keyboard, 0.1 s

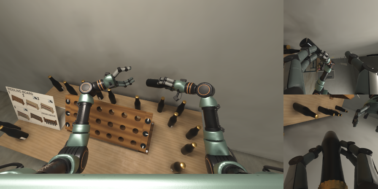R 125 470 451, -73 40 56, -56 -82 -14, 44, tips 0 -31 145, 12 31 146, -12 30 146. L -67 403 460, 91 -10 39, -7 -99 -8, 74, tips 0 47 146, 12 -44 146, -12 -44 146. Base. Head 0 52. Camera 862, 0 78 62, 100 0 0

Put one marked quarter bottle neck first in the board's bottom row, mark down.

R> a16 r16 w3 i2 e1 j5 x15 L> d4 w3
